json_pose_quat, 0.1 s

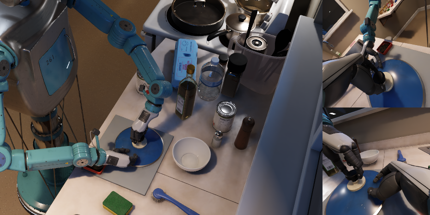R 481 -143 39, 17 76 -62, 98 -22 1, 9, tips 18 29 124, 16 64 124, 6 44 73. L 493 -79 78, 0 0 -100, 26 97 0, 26, tips 13 -19 125, 16 -75 126, 6 -44 70. Camera 814 -1000 1448, -16 61 -77, 94 33 6
{"right": {"position": [0.481, -0.143, 0.039], "rotation": [0.270, -0.702, -0.564, -0.342], "gripper": 0.009, "thumb": [0.018, 0.029, 0.124], "index": [0.016, 0.064, 0.124], "middle": [0.006, 0.044, 0.073]}, "left": {"position": [0.493, -0.079, 0.078], "rotation": [0.001, -0.129, -0.992, 0.002], "gripper": 0.026, "thumb": [0.013, -0.019, 0.125], "index": [0.016, -0.075, 0.126], "middle": [0.006, -0.044, 0.070]}}

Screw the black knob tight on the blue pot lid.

{"right": {"position": [0.480, -0.142, 0.032], "rotation": [0.271, -0.704, -0.565, -0.335], "gripper": 0.014, "thumb": [0.015, 0.026, 0.124], "index": [0.015, 0.067, 0.125]}, "left": {"gripper": 0.007, "thumb": [0.015, -0.030, 0.123], "index": [0.016, -0.064, 0.124], "middle": [0.006, -0.044, 0.069]}}
